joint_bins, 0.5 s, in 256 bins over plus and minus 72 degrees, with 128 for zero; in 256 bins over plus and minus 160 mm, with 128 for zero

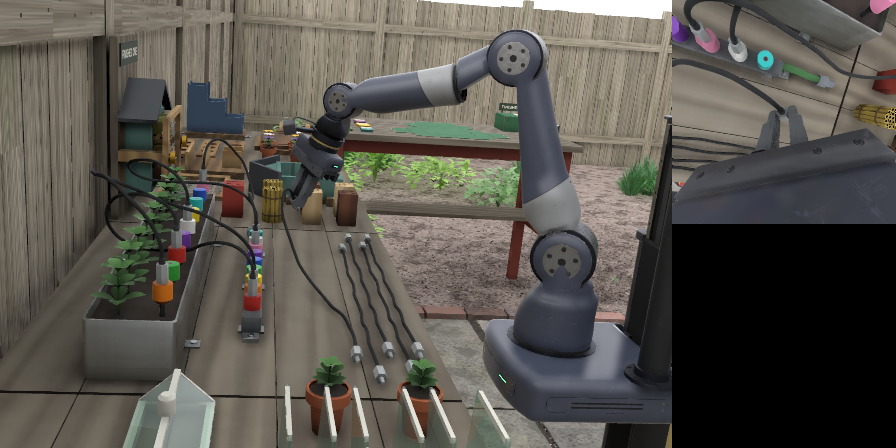R joints 27 26 78 3 54 -62, 543 -231 119, 35 -13 -93, 50 -81 31, 15. Torso joints 388. Base. Camera 626 1259 472, -11 -96 -26, -99 9 7

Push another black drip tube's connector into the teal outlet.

130 125 137 163 107 145 0 128 128 128 128
